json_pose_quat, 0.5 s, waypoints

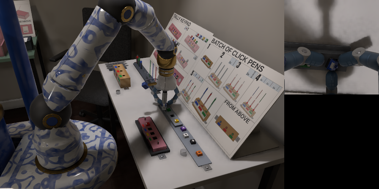R 419 287 14, 0 -1 -100, 18 98 -1, 24, tips 0 -20 132, 17 10 132, -18 10 132. Camera 306 -586 596, 2 86 -52, 100 -3 -2
{"arm": {"position": [0.419, 0.287, 0.014], "rotation": [0.001, -0.088, -0.996, 0.003], "gripper": 0.024, "thumb": [0.000, -0.020, 0.132], "index": [0.017, 0.010, 0.132], "middle": [-0.018, 0.010, 0.132]}}

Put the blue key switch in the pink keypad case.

{"arm": {"position": [0.419, 0.287, 0.013], "rotation": [0.001, -0.089, -0.996, 0.003], "gripper": 0.015, "thumb": [0.000, -0.015, 0.132], "index": [0.013, 0.007, 0.132], "middle": [-0.014, 0.008, 0.132]}}
